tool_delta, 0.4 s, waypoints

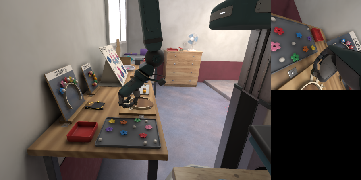R -25 286 572, -1 97 23, -92 8 -37, 0, tips 18 39 107, 19 51 108, 7 43 74. Base. Camera 327, 0 34 94, 100 -1 0

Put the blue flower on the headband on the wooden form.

R509505498499500497500t500497500i500505499m500500498 B500500500
